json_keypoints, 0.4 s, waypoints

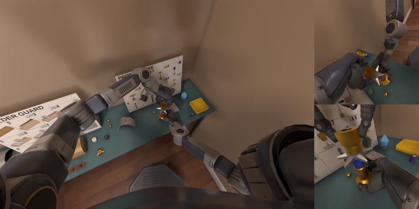R 475 -99 814, 46 55 -69, 78 -63 1, 29, tips 22 17 125, 18 77 125, 7 45 63, -10 42 56, -22 42 51. L 480 -96 962, 1 -1 -100, 24 97 -1, 31, tips 16 -22 124, 24 -70 125, 6 -67 125, -10 -43 56, -22 -42 51. Base. Camera 99 -9 1573, 53 -7 -84, -12 -99 0
{"right": {"points": [419.1, -165.0, 897.6, 455.7, -83.5, 813.9, 493.5, -114.3, 814.6], "thumb": [22.4, 17.1, 124.7], "index": [17.9, 76.6, 124.9], "middle": [6.7, 45.2, 62.8], "ring": [-10.4, 42.2, 56.1], "little": [-22.0, 41.9, 50.8]}, "left": {"points": [478.6, -95.1, 1082.5, 485.8, -71.7, 962.3, 473.4, -121.0, 962.7], "thumb": [15.9, -22.3, 124.2], "index": [23.5, -69.5, 125.2], "middle": [6.4, -66.7, 124.9], "ring": [-10.5, -42.7, 56.2], "little": [-21.9, -41.8, 50.8]}, "base": [0.0, 0.0, 0.000]}

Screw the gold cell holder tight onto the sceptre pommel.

{"right": {"points": [418.5, -169.5, 909.8, 451.9, -87.4, 824.8, 492.1, -119.9, 824.9], "thumb": [22.1, 14.6, 124.7], "index": [17.5, 79.2, 124.8], "middle": [6.7, 45.2, 62.7], "ring": [-10.4, 41.3, 56.1], "little": [-21.3, 41.1, 51.4]}, "left": {"points": [480.7, -95.5, 1085.8, 487.2, -69.2, 965.7, 472.7, -121.9, 965.8], "thumb": [15.7, -19.8, 124.3], "index": [23.6, -72.2, 125.5], "middle": [6.4, -69.2, 125.1], "ring": [-10.7, -43.0, 56.1], "little": [-21.5, -41.8, 50.7]}, "base": [0.1, 0.0, 0.000]}
